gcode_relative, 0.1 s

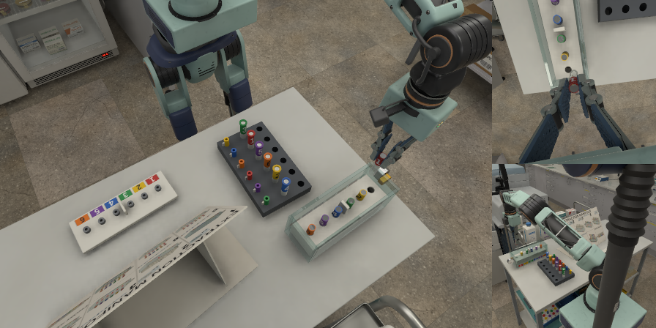R 677 89 199, 0 -1 -100, -99 -12 0, 14. Base. Camera 839 -354 792, -43 28 -86, 54 84 0

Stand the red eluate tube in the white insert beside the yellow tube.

G91 G1 X3.0 Y2.4 Z-5.8 A0.0 B0.2 C-0.8 S10.7
